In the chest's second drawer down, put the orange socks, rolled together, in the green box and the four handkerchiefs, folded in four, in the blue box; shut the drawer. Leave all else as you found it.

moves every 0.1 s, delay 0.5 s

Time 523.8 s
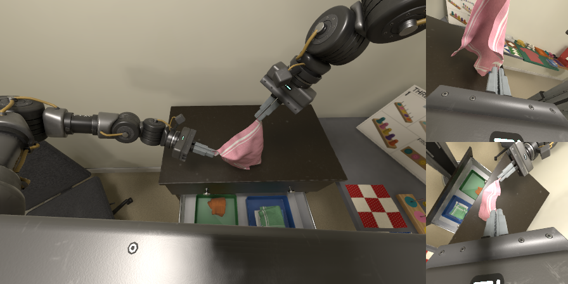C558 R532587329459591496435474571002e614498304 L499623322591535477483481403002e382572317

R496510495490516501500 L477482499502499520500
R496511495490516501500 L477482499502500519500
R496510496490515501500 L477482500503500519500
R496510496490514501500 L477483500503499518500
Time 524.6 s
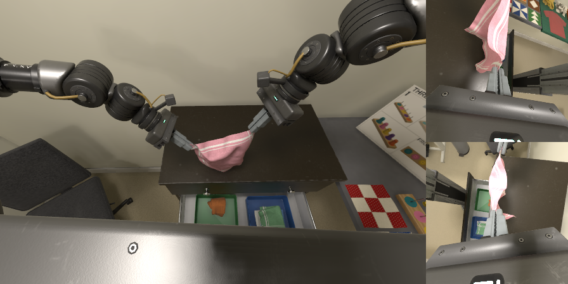C558 R529595325455588490470496595002e614506310 L481610321564575483495482402002e378539317

R497506497494509501500 L486489499501500511500
R497505498495508501500 L488491500501500509500
L493494500
L498498500500500502500
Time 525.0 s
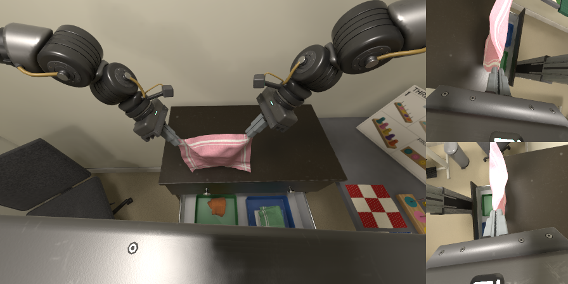C558 R527599324452587487487507599002e615510311 L473604321546588487501485401002e383524316

hold
L500500500
hold
hold
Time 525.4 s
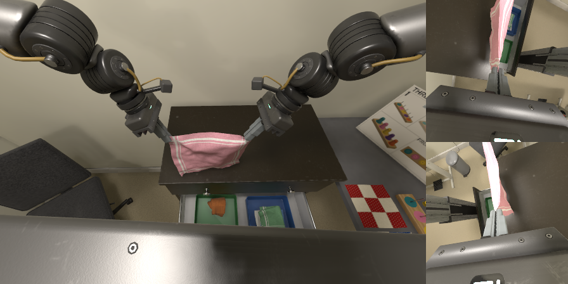C558 R526601323450585487497514599002e615513312 L468600321535593488503486401002e385516315

hold
hold
hold
hold
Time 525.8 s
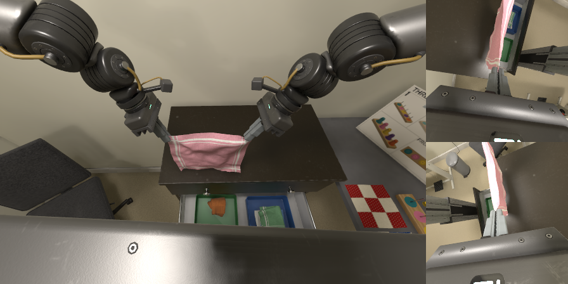C558 R527601323450585487497514599002e615513312 L468600321535593488503486401002e386516316

hold
hold
hold
hold
